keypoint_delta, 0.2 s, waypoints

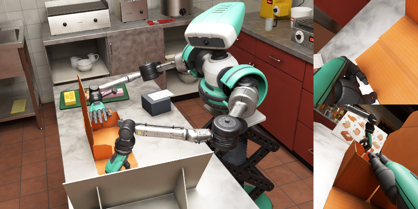R -293 828 1366, 21 83 -52, 14 -55 -82, 27, tips 49 106 74, 27 143 97, 4 154 102, -18 145 97, -40 124 85. L -169 821 977, 33 94 9, 91 -34 24, 10, tips 20 -29 125, 15 -64 125, 6 -44 74, -10 -40 66, -21 -39 59. Base. Camera 842, -3 47 88, 100 6 0

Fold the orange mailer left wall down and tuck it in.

R498520497507503511507500502t503498503m500499501r500500500l499500498 L500499503497502499486502503t500502500i499498501m500500500r500500500l501500499 B500500500
